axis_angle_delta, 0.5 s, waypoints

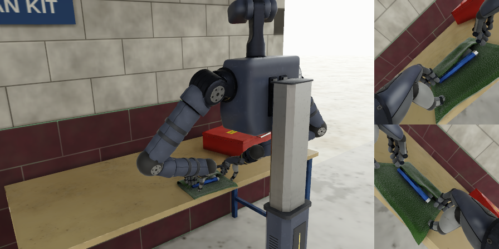R 318 -114 34, 28 5 -96, 94 20 29, 37, tips 15 21 125, 21 72 125, 4 73 125, -13 73 121, -28 76 110. L 332 82 39, 28 -7 -96, -93 23 -29, 37, tips 15 -21 124, 21 -73 125, 4 -73 125, -12 -73 122, -28 -75 110. Base. Camera -714 912 697, 77 -58 -25, -61 -79 -4

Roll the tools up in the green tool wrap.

right position: 1.4 0.4 1.9; rotation: -0.16 0.98 -0.14 5.0; gripper: 2.1; thumb: 0.0 0.7 0.0; index: 0.0 -0.5 0.0; middle: 0.0 -0.6 0.0; ring: 0.0 -0.8 0.0; little: 0.1 -0.7 0.0
left position: 0.1 0.0 0.0; rotation: -0.03 -1.00 0.01 0.1; gripper: 3.7; thumb: 0.0 0.0 0.0; index: 0.0 0.0 0.0; middle: 0.0 0.0 0.0; ring: 0.0 0.1 0.0; little: 0.0 0.0 0.0
